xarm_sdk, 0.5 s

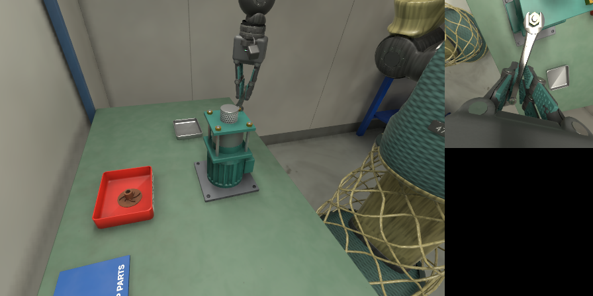R 539 -361 982, 1 -1 -100, 73 -68 1, 13. Camera 869 151 1234, -37 -70 -61, -90 43 5
arm.set_servo_cartesian([538.6, -361.3, 982.2, 179.3, -0.2, 46.9])
arm.set_gripper_position(102)

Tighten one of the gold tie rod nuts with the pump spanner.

arm.set_servo_cartesian([522.0, -342.5, 982.9, 180.1, 0.2, 32.4])
arm.set_gripper_position(0)
